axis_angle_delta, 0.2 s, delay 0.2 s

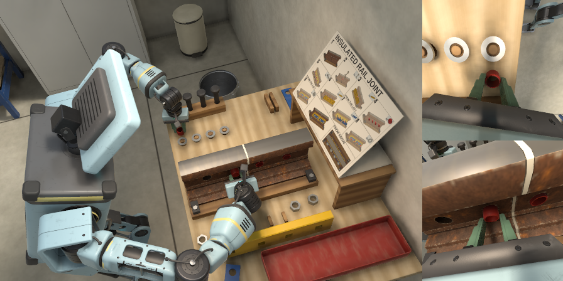R 574 -31 99, 0 81 -58, 100 0 0, 31. L 403 330 26, -1 0 -100, -97 24 1, 31. Base. Camera 452 -762 1316, 5 61 -79, 97 -23 -12

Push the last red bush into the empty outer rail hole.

right position: 0.0 1.3 0.0; gripper: 1.8
left position: 0.9 -3.8 5.4; rotation: -0.87 -0.38 -0.33 12.4; gripper: 1.8
base: 0.0 0.0 0.0
